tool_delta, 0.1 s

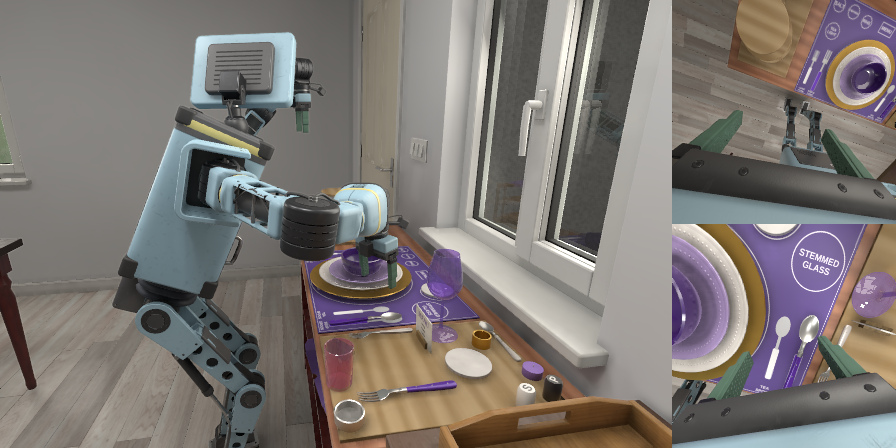R 108 417 900, 9 99 7, 62 0 -78, 91. L -126 54 1418, 0 100 0, 28 0 -96, 110. Base. Camera 524, 0 29 96, 100 1 0

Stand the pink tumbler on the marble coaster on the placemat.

R448510487500497500498 L500500500
